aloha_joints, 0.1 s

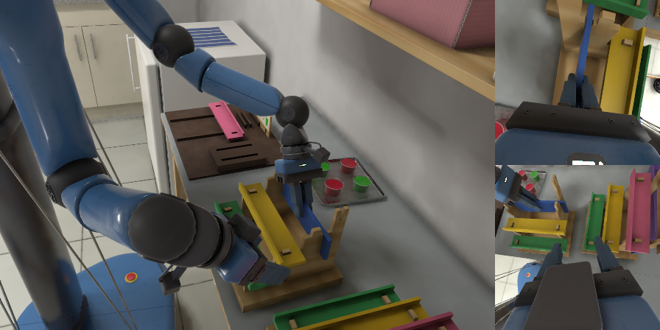R joints 58 6 113 47 -105 -64, 422 -468 258, 66 29 -70, 41 -91 0, 64. L joints -36 44 37 24 -60 127, 570 -241 131, 8 -50 -86, -99 -16 0, 13. Torso joints 784. Base. Camera 300 -854 738, 17 78 -60, 98 -18 5
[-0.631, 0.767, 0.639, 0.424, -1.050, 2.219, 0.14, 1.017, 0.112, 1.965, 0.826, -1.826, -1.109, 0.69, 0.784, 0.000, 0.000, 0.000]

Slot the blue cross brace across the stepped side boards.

[-0.631, 0.762, 0.640, 0.425, -1.046, 2.216, 0.33, 1.015, 0.114, 1.965, 0.825, -1.826, -1.108, 0.69, 0.784, 0.000, 0.000, 0.000]
